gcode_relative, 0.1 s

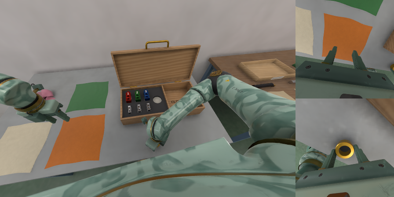R 225 -87 32, -1 0 -100, 65 -76 0, 55. L 397 325 171, 0 0 -100, -10 -99 0, 49. Base. Head -14 54. Camera 120 -18 594, 56 -14 -81, -25 -97 0

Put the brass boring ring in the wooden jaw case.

T1 G91 G1 X2.0 Y-0.5 Z9.5 A0.0 B-0.2 C-0.2 S45.4
